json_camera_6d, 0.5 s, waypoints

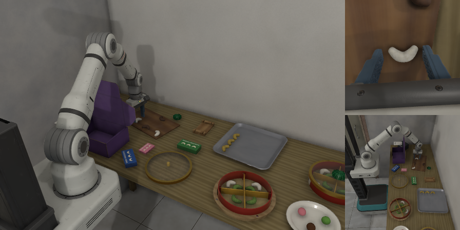R -184 13 1575, 4 86 51, -62 42 -66, 58. Base. Camera 835, -4 -86 -51
{"arm": {"position": [-0.184, 0.013, 1.575], "rotation": [0.781, 0.295, -0.551, -0.624, 0.420, -0.659], "gripper": 0.058}, "base": [0.000, 0.000, 0.000]}

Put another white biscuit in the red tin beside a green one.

{"arm": {"position": [-0.184, 0.023, 1.581], "rotation": [0.781, 0.295, -0.550, -0.623, 0.421, -0.659], "gripper": 0.058}, "base": [0.000, 0.000, 0.000]}
